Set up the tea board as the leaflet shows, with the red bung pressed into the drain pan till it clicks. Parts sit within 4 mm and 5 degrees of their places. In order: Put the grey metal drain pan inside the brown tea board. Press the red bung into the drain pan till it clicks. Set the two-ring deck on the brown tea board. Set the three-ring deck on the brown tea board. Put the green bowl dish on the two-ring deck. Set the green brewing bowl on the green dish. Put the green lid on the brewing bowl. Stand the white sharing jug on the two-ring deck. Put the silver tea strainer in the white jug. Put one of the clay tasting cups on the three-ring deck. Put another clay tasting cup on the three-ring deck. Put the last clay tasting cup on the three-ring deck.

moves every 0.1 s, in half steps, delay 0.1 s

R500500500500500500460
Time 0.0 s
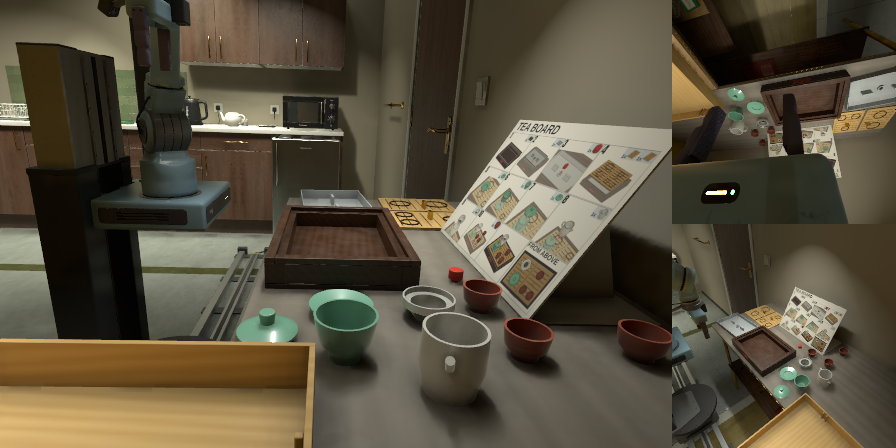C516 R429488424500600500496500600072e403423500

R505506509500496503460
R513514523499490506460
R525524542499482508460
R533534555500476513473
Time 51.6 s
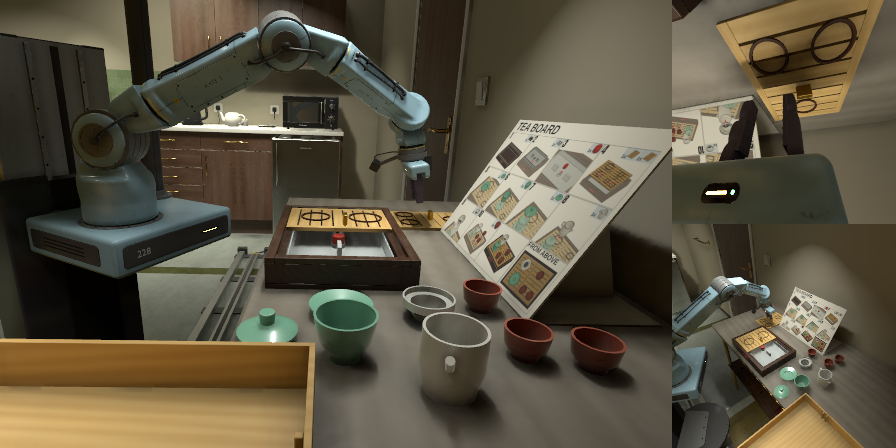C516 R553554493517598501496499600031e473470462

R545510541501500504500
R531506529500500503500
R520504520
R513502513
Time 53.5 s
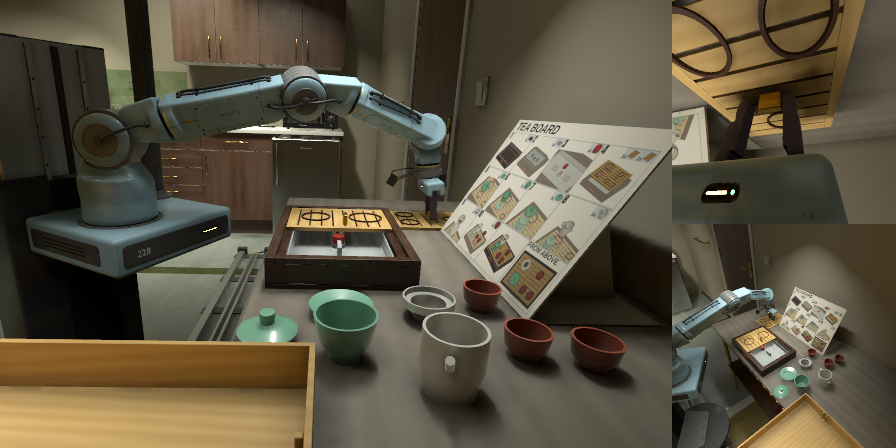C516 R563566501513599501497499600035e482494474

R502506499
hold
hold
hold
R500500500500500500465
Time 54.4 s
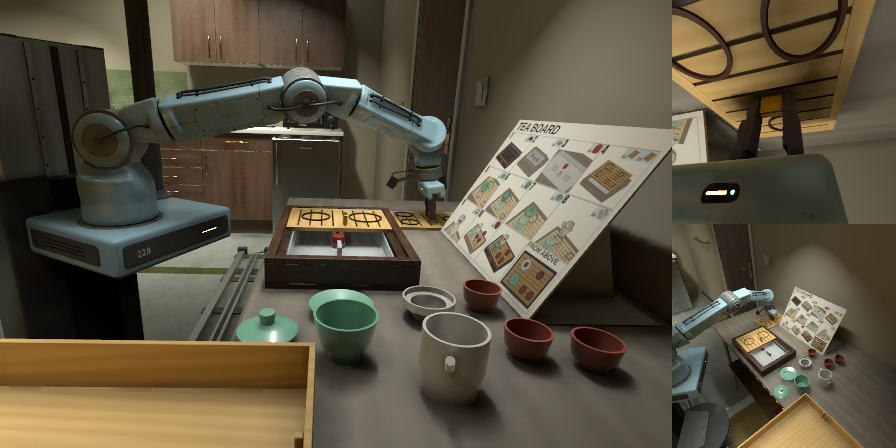C516 R563567501513599501497499600024e482495474

hold
hold
hold
R498492501
R498476501
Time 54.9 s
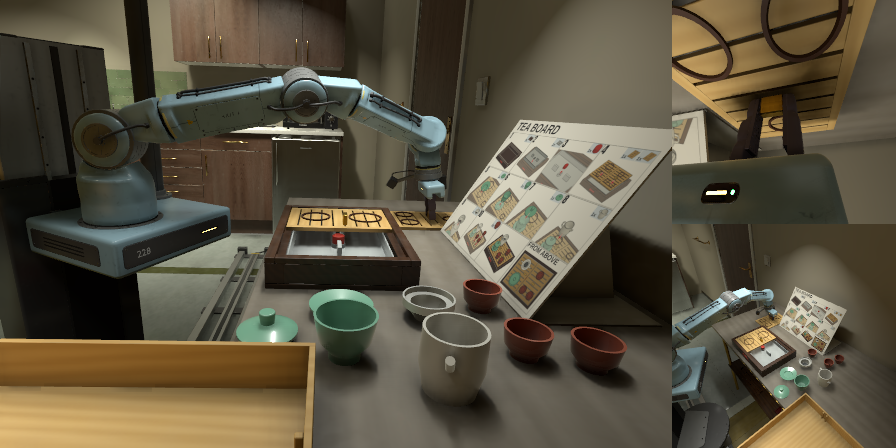C516 R563567501513599501497499600023e482495474

R500452500
R500430500
R497414500
R492402499
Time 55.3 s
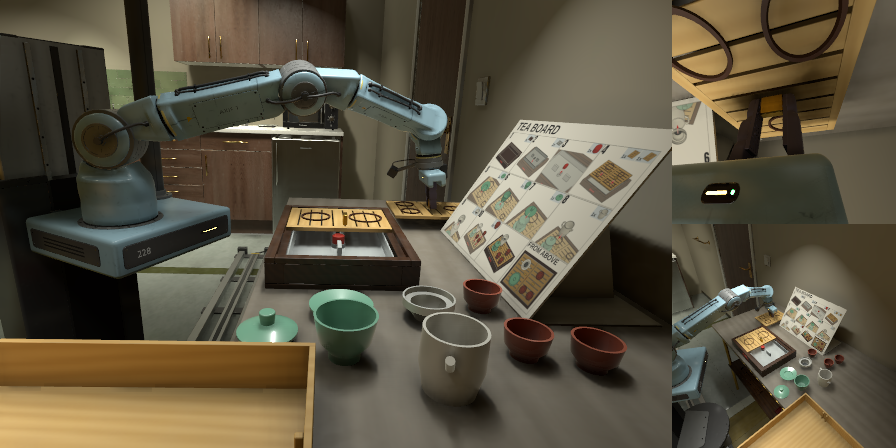C516 R563558501513599501497499600023e481490474

R477400500e477436487
R462404499e467418480
R444422496
R428446498
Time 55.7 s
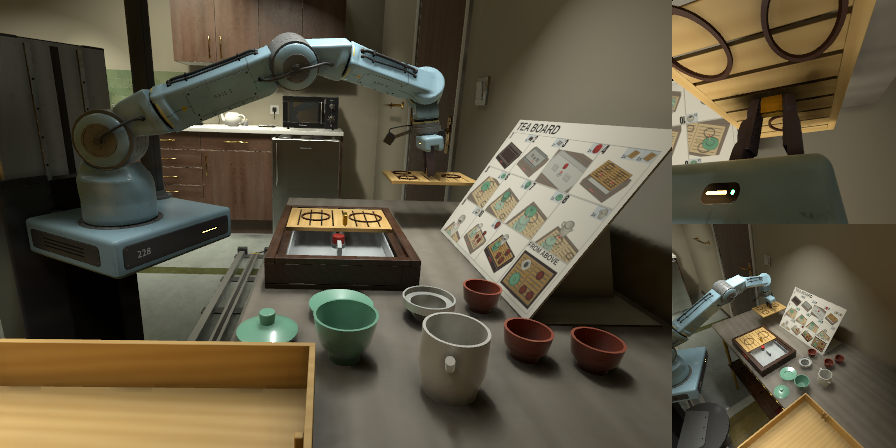C516 R558537501514599501497499600023e475476472

R417466494
R409482490
R405496482
R409504464
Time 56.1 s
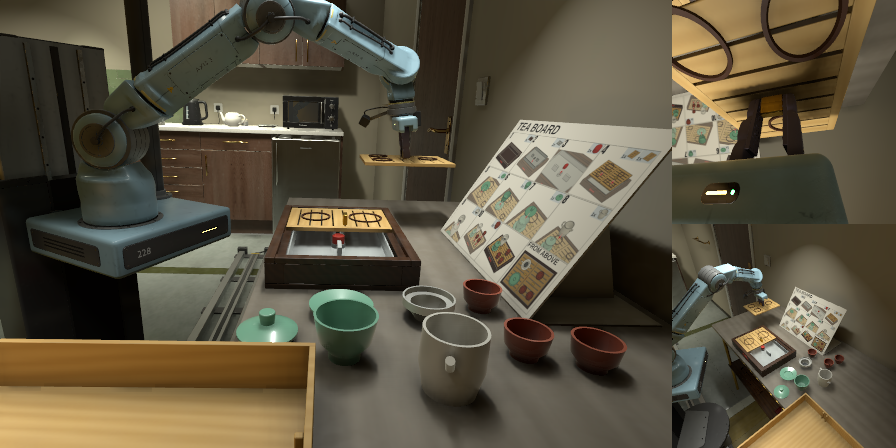C516 R541529499514599501497499600023e462455465

R417508445
R431512427
R445514416
R460516409
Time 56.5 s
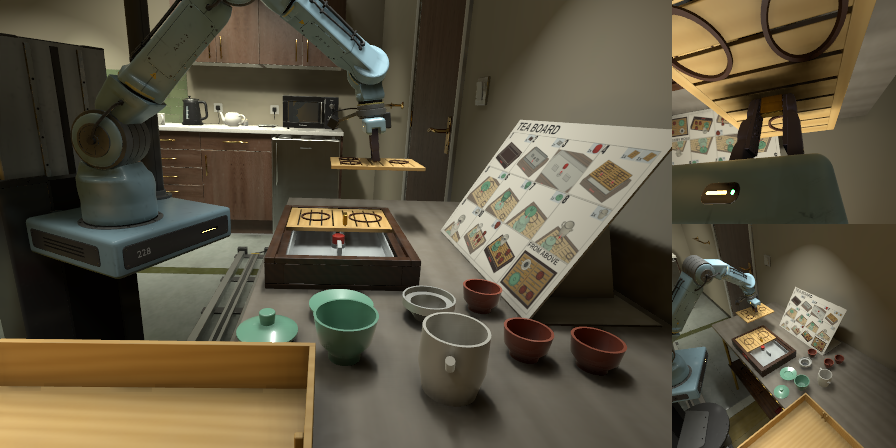C516 R522530488514599501497499600023e450442457

R468518403
R475516403
R477516399e481496444
R477516399
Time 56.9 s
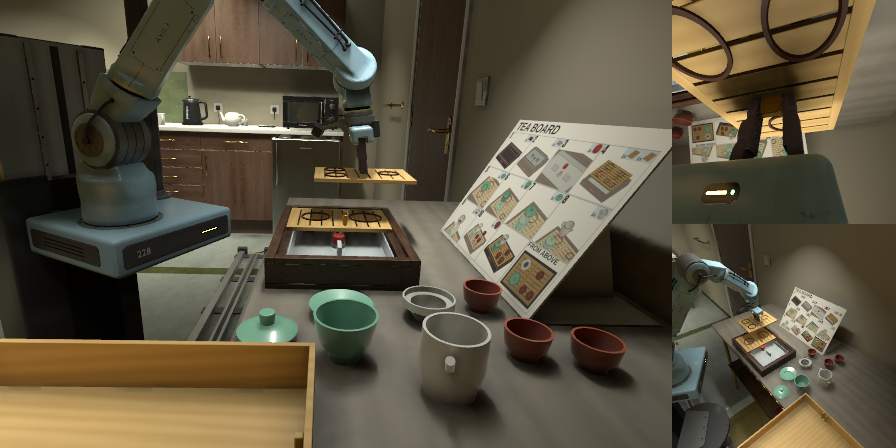C516 R515534467514599501497499600023e444438447

R480518399
R478518400
R478518403
R479520408
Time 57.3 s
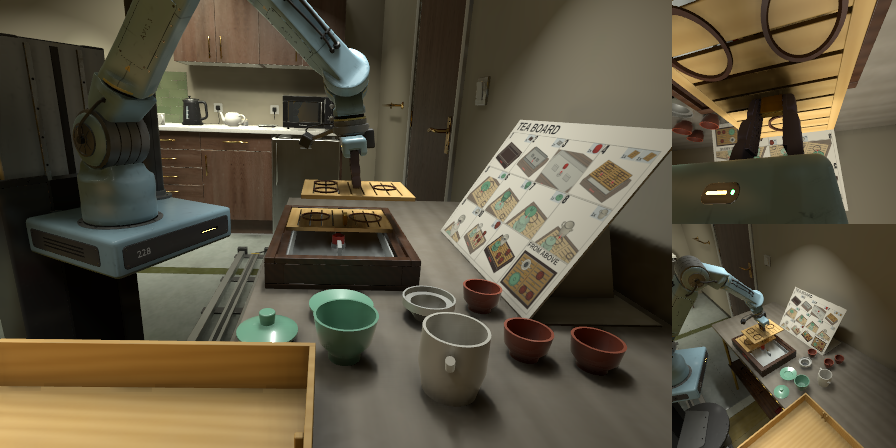C516 R511538445514599501497499600023e440438435

R481520414
R484520427
R487522437
R490524455
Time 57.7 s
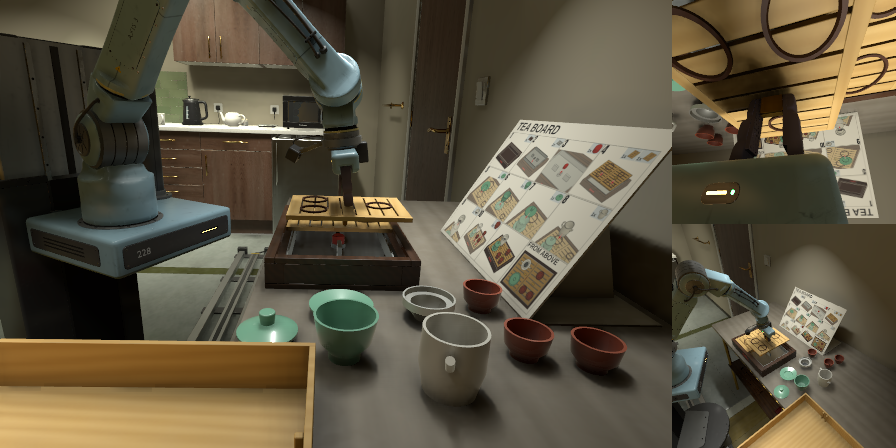C516 R507543426514599501497499600023e437439425

R493524468
R495520484
R499516496
R500508500
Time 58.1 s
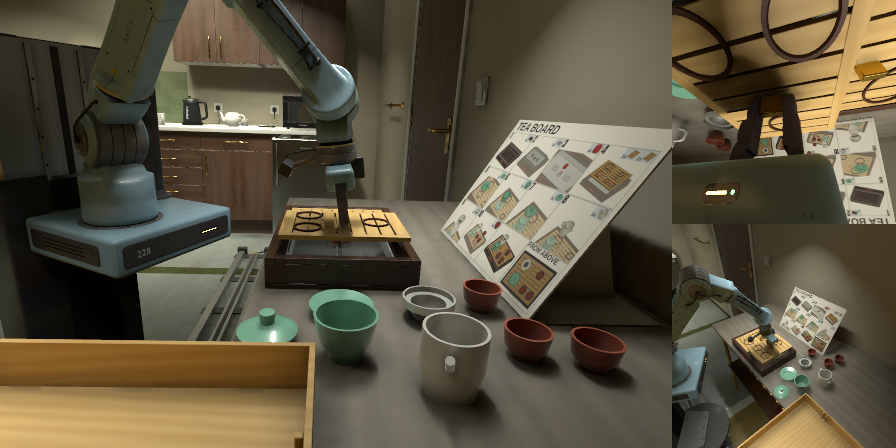C516 R505548419514599501497499600023e438442420

hold
hold
hold
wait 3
R498512501
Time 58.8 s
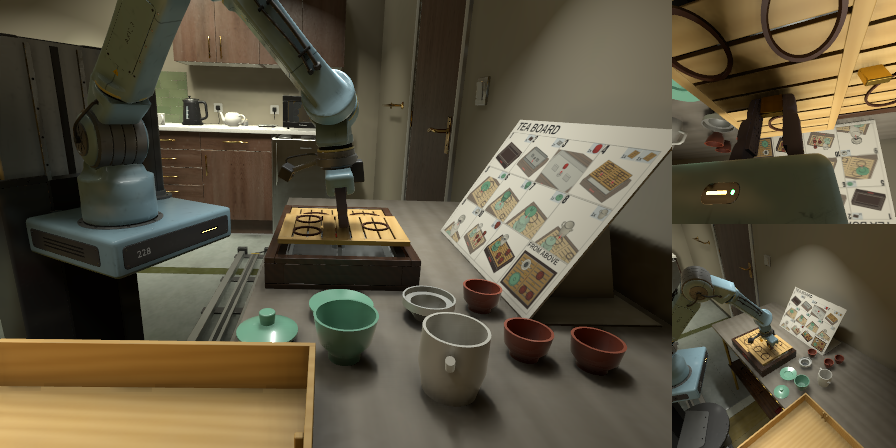C516 R505549419514599501497499600023e439443420

R498524504
R498528504
R498524501
R499516498
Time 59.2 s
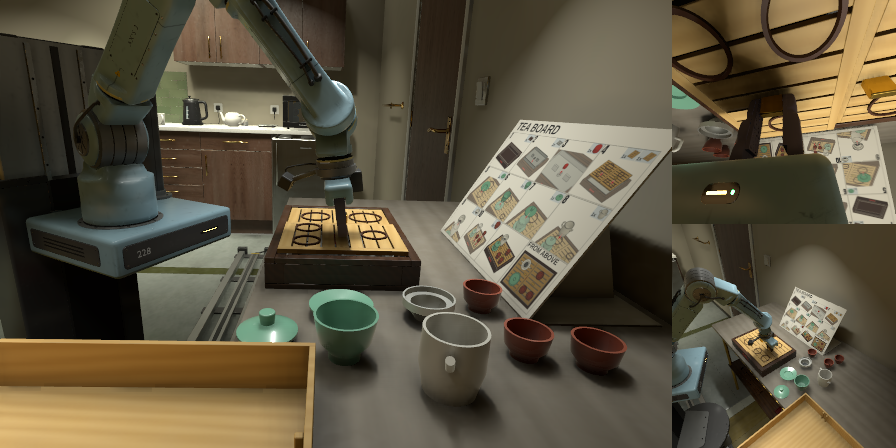C516 R505554419513599501497499600023e441444420

R500510500
R500506500
R500502500
hold
hold
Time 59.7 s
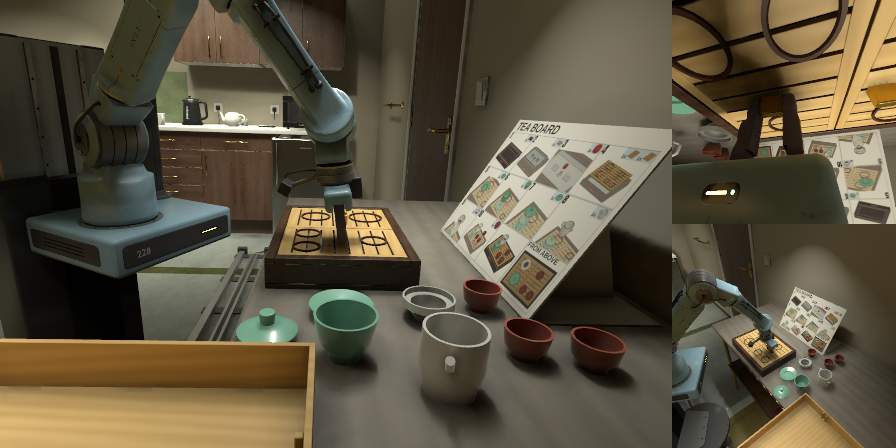C516 R505556419514599501497499600023e442446419

R500502500500500500510
R500502500500500500508
hold
hold
R500500503
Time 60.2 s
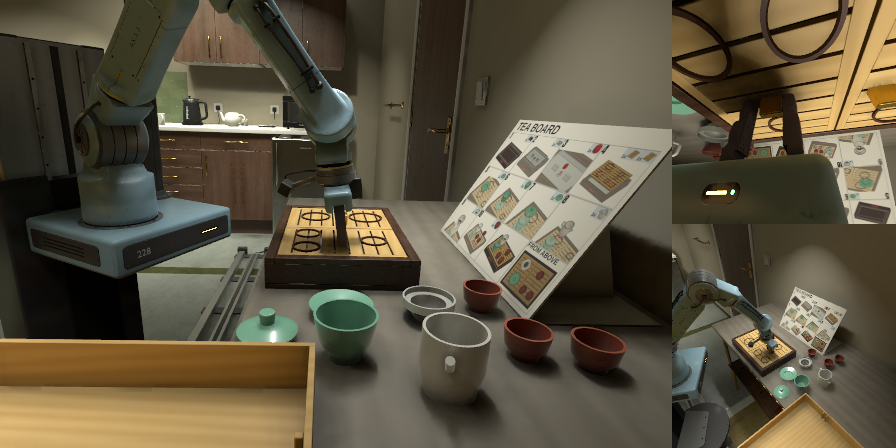C516 R505557419514599501497499600031e442446419

R501500504
R501490504
R500472503
R498452494
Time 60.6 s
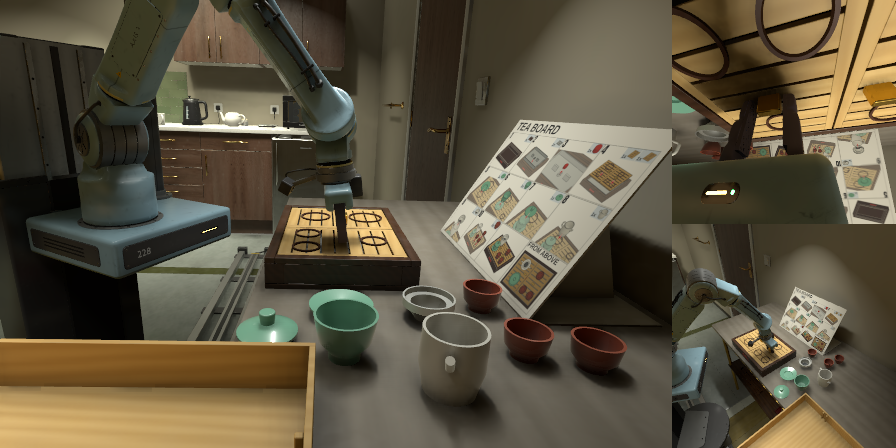C516 R505555420514599501497499600031e442445420

R500438480500502503500
R501448456499504506500
R500476429501506507500
R498506410501506507500e500528452
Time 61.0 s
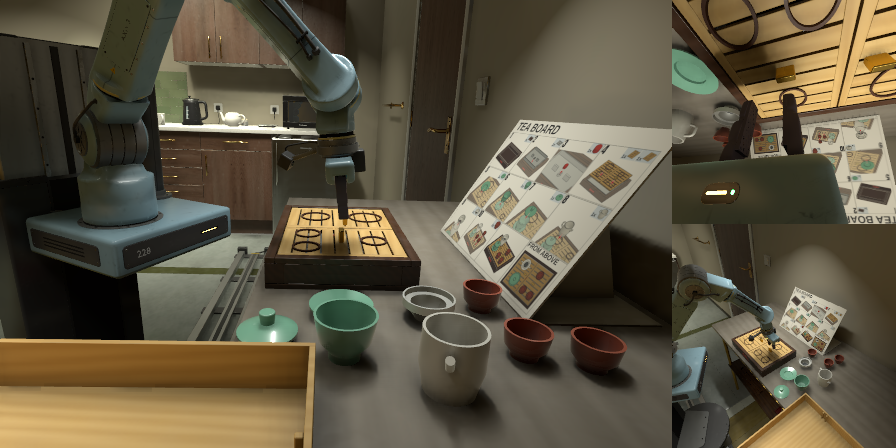C516 R505544413511599500499500600031e436441420

R499520404499508508500
R499528407499508508500
R501532413501506507500
R500534419501506507500
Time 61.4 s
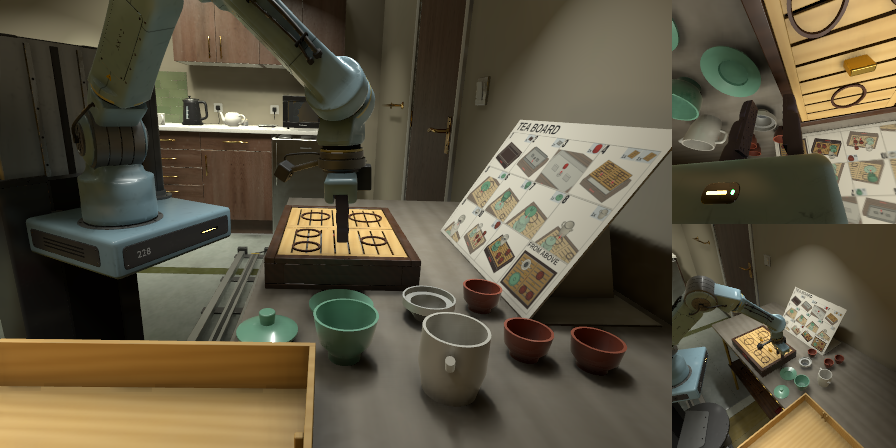C516 R505549393505600500504500600031e438448410

R500532432501506507500
R500532444499504506500
R498532458498504504500
R499526476500504503500
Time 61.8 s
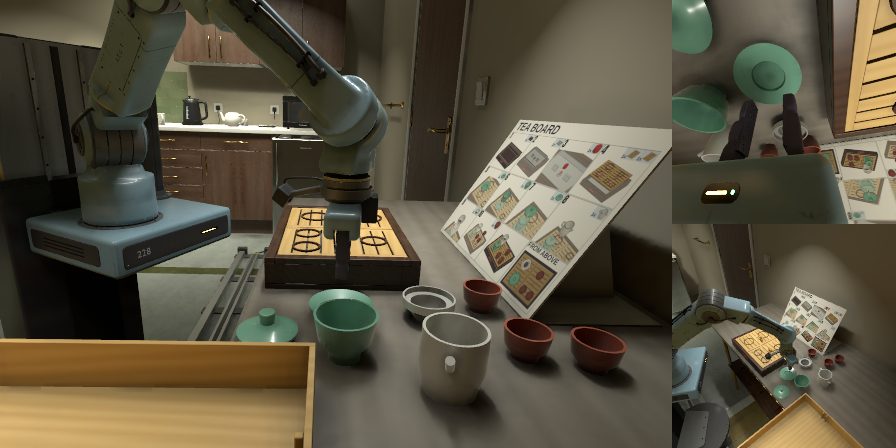C516 R505556379500600500508500600031e441457402

R500522490
R500514497
R500508500
hold
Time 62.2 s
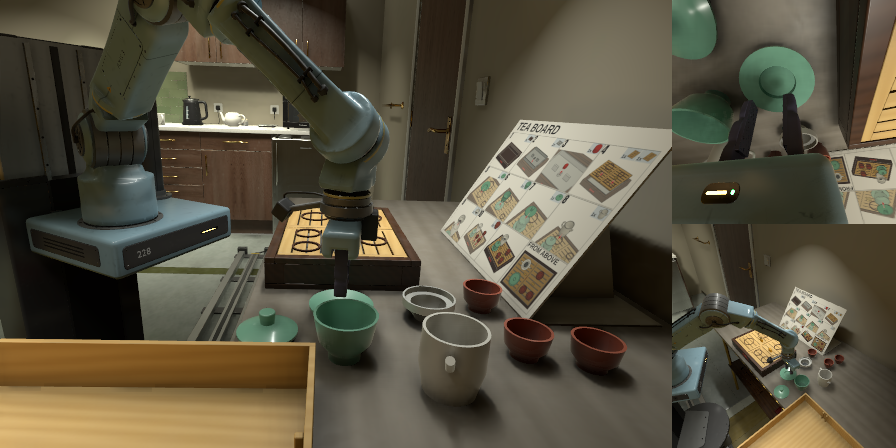C516 R505560376499600500509500600031e443461400

hold
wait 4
R500516500500500500485
R500530500
R500534500
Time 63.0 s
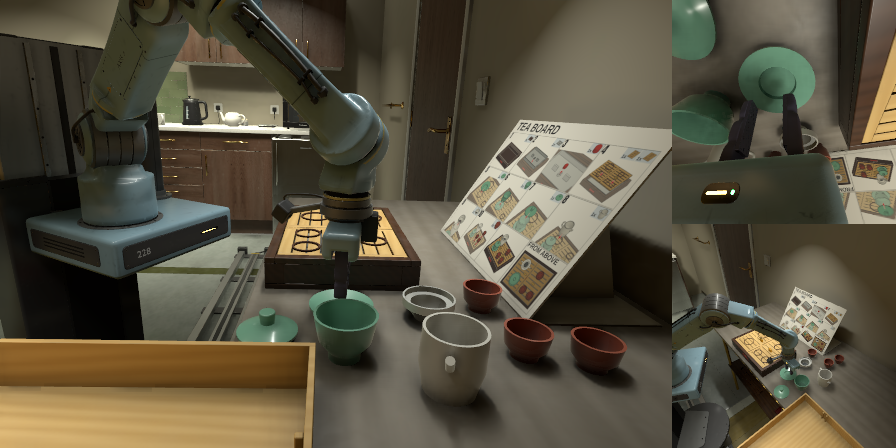C516 R505561376499600500509500600031e444462399

R501530502
R501522502
R501516502
R498508501
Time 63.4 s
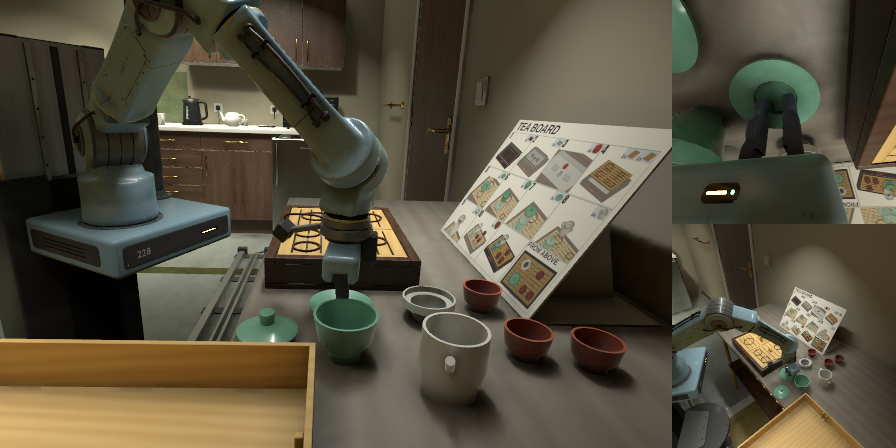C516 R505568376499600500509500600016e446465398

R498502501502498499500
R500500500
R500500500500500500500
R500500500500500500508
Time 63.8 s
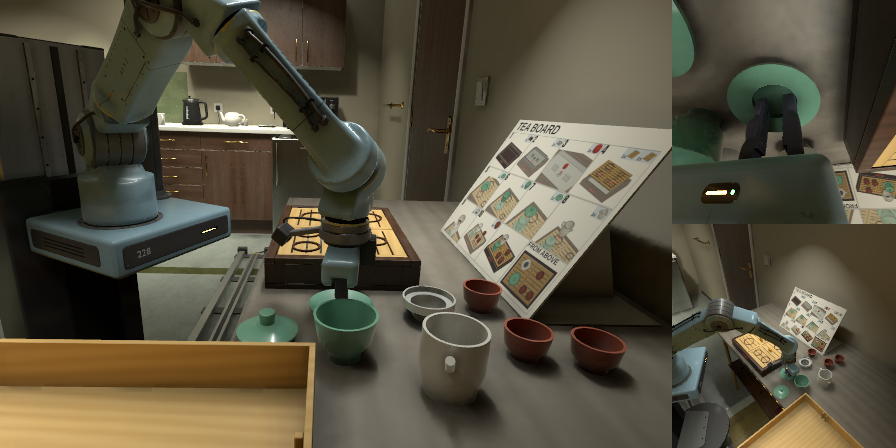C516 R505569377500600501508499600016e445466398

R500500500500500500500
hold
hold
hold
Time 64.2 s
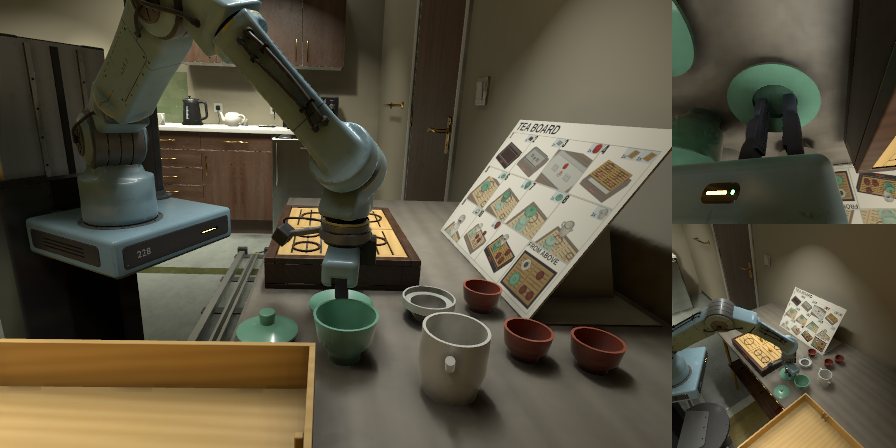C516 R505569377500600501509499600017e446466398

hold
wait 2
R500498500
R500484500
R498464501
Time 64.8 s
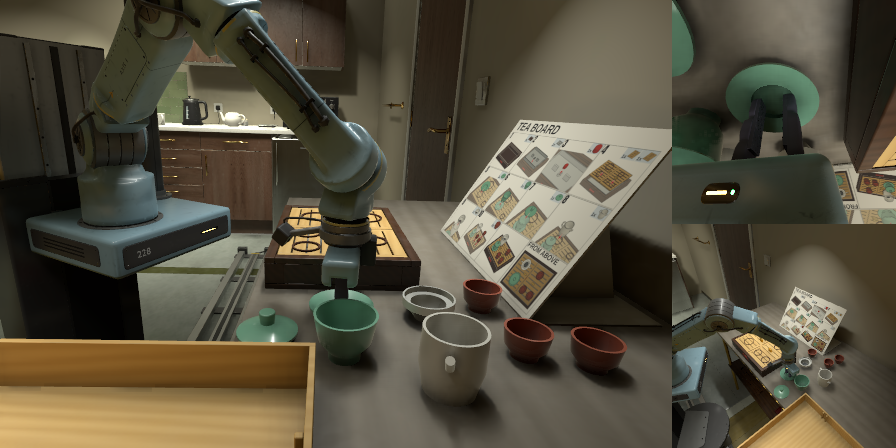C516 R505569377500600501509499600022e446466398

R498440507
R498424520
R493428546
R489438574e475442542
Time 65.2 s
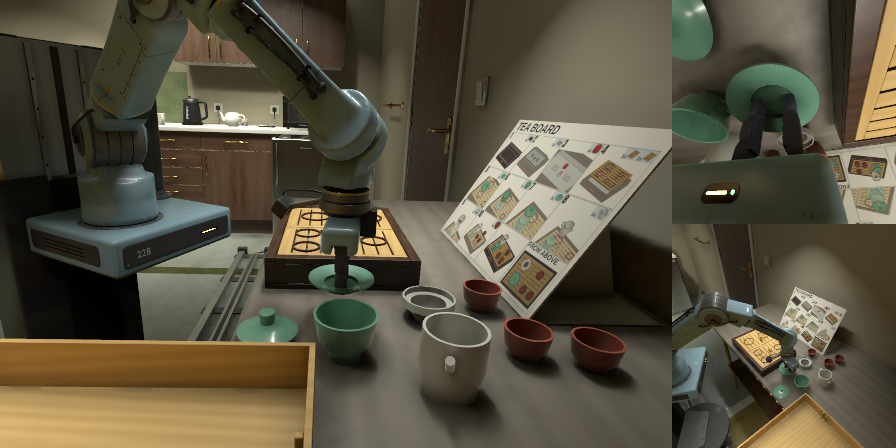C516 R505557379500600501509499600022e442459401

R487454594
R486472599
R485484605
R484488606500502500500
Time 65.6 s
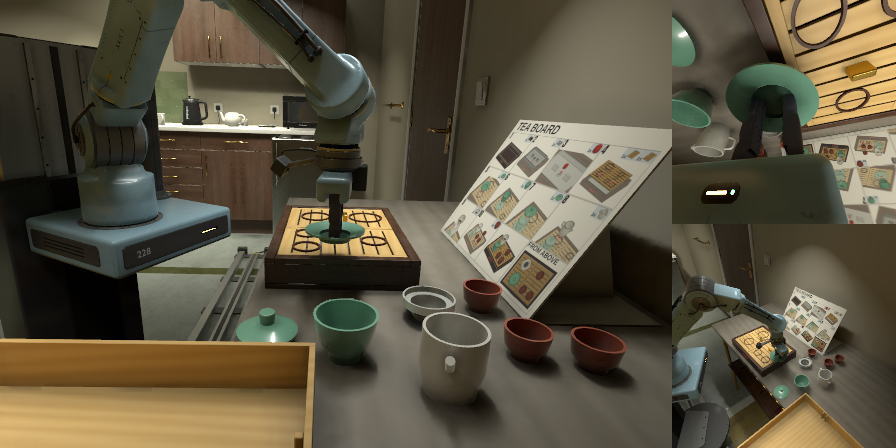C516 R502547397500600501509499600022e438447412

R483492605
R484494603
R484492603
R484492603
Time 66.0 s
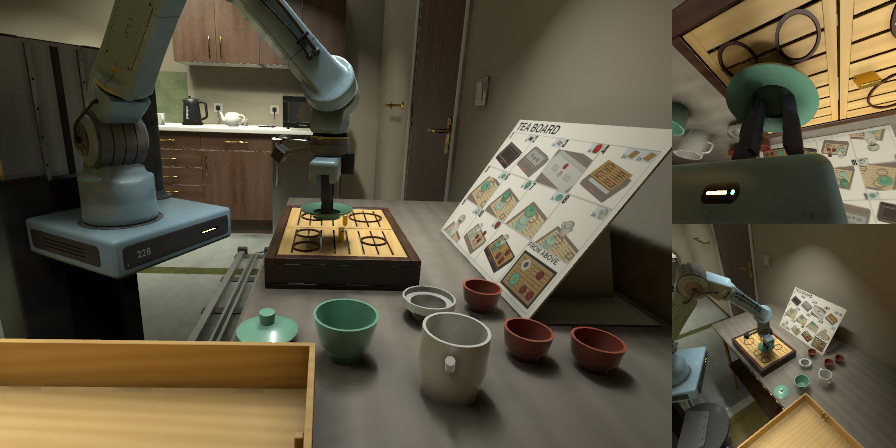C516 R498545421500600500510500600022e436439424

R485494601
R486498597
R486502587
R488504573
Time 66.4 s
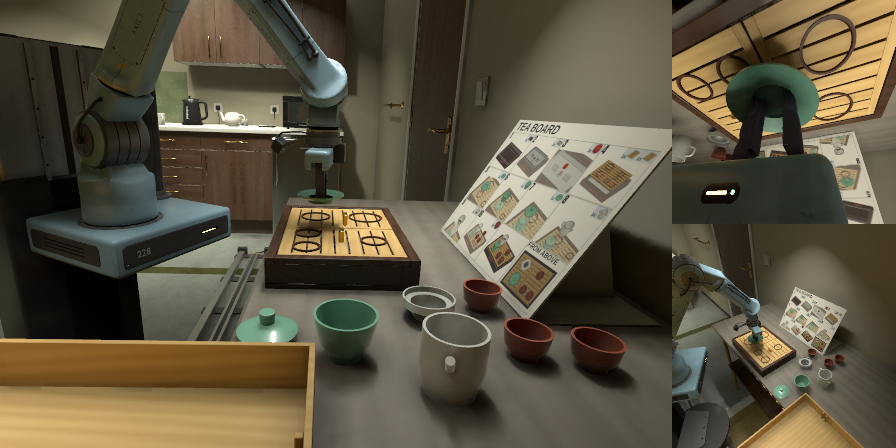C516 R494543443500600500510500600022e436435436

R491510557
R493516543
R496518524
R499516508
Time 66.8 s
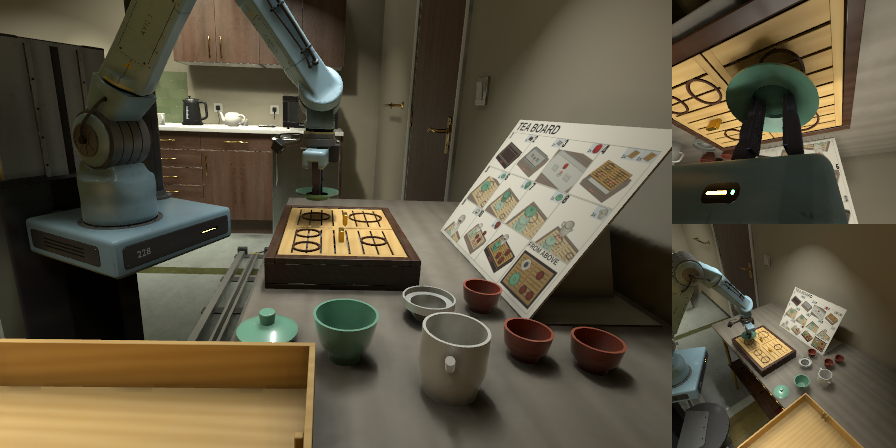C516 R492546456500600500510500600022e438435442

R501510502
R500504500
hold
hold
